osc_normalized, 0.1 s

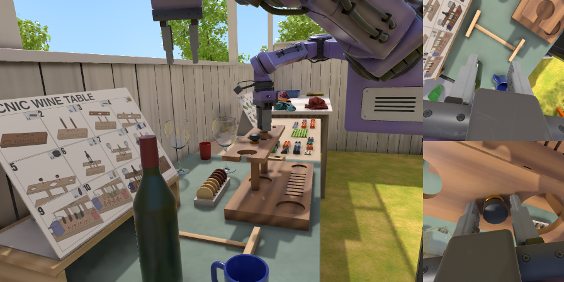R 410 -120 965, 0 0 -100, -65 76 0, 44. L 431 298 1189, 11 -18 -98, -87 -50 0, 42. Base. Camera 68 790 1153, 51 -83 -24, -86 -51 -5

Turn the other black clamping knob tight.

[0.000, -0.006, -0.001, 0.004, -0.004, 0.127, 0.06, 0.000, 0.000, 0.000, 0.000, 0.000, 0.000, 0.10, 0.000, 0.000, 0.000]
